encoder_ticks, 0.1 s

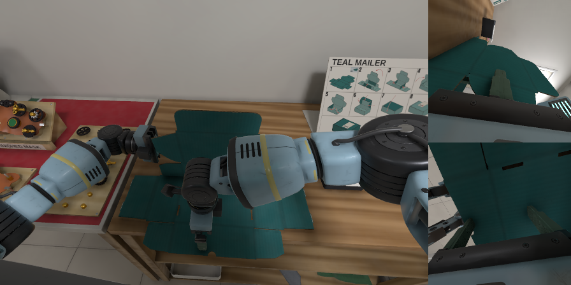R joints 109 -2 -114 92 86 -67 -1, 381 72 815, 0 0 -100, 99 11 0, 109. L joints 60 38 -41 72 142 -73 -4, 532 165 938, -1 -100 0, 0 0 100, 0. Torso joints 444. Base. Head 9 46. Camera 170 12 1358, 69 11 -72, 16 -99 0
3283,2021,755,3091,3022,1291,2040,109,2728,2483,1579,2865,3659,1216,2003,0,444,0,0,2048,2150,2573

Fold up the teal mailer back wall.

3268,2020,755,3065,3040,1291,2007,109,2745,2461,1585,2818,3648,1203,1998,0,443,0,0,2048,2150,2572
